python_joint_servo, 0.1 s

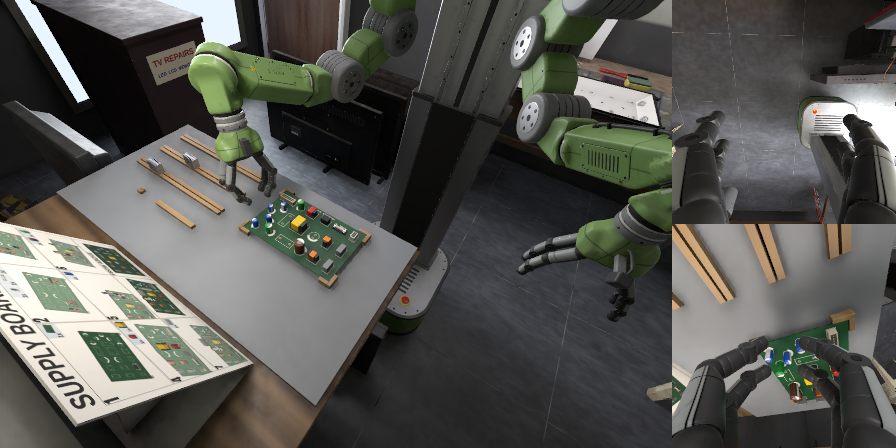R joints 17 -8 58 62 145 141 -46, 517 -245 80, 11 29 -95, -95 32 -1, 32, tips 19 -24 146, 18 24 146, -18 23 146, -18 -23 146. L joints 32 -36 85 68 69 -158 127, 370 379 117, 0 0 -100, 0 -100 0, 126, tips 18 74 147, 18 -74 147, -18 -74 147, -18 74 147. Torso joints 770. Base. Camera 844 175 579, -56 -33 -76, -57 82 5
right.servo_j([0.289, -0.136, 1.013, 1.075, 2.522, 2.466, -0.801])
right.gripper.move(0.032)
right.move_thumb(0.019, -0.024, 0.146)
right.move_index(0.018, 0.024, 0.146)
right.move_middle(-0.018, 0.023, 0.146)
right.move_ring(-0.018, -0.023, 0.146)
left.servo_j([0.561, -0.628, 1.476, 1.184, 1.201, -2.759, 2.210])
left.gripper.move(0.126)
left.move_thumb(0.018, 0.074, 0.147)
left.move_index(0.018, -0.074, 0.147)
left.move_middle(-0.018, -0.074, 0.147)
left.move_ring(-0.018, 0.074, 0.147)
torso.move(0.770)
base.move(0.000, 0.000, 0.000)

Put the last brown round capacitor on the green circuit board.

right.servo_j([0.446, -0.193, 1.018, 1.146, 2.513, 2.470, -0.718])
right.move_thumb(0.019, -0.024, 0.147)
right.move_index(0.018, 0.025, 0.146)
right.move_middle(-0.018, 0.024, 0.146)
right.move_ring(-0.018, -0.024, 0.146)
left.servo_j([0.560, -0.626, 1.475, 1.184, 1.200, -2.758, 2.211])
